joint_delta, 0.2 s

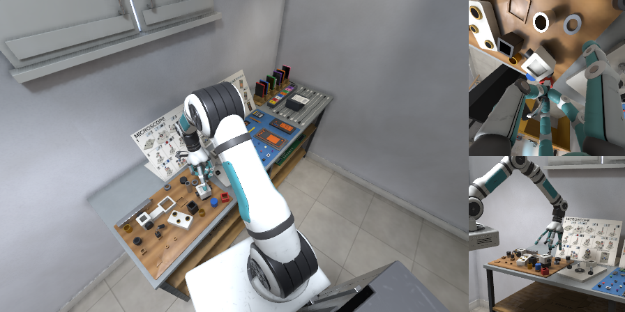R joints -3 44 93 -4 64 99, 551 10 148, -36 -8 -93, -4 -99 10, 11, tips 0 -12 144, 90 -29 145, 9 2 142, -13 13 147, -89 -29 145. Torso joints 721. Base. Camera 12 150 904, 58 -31 -75, -48 -88 0

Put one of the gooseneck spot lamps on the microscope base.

R547523463524517527489t500516490i500500500m493501499r515481486l500500500 B500500500
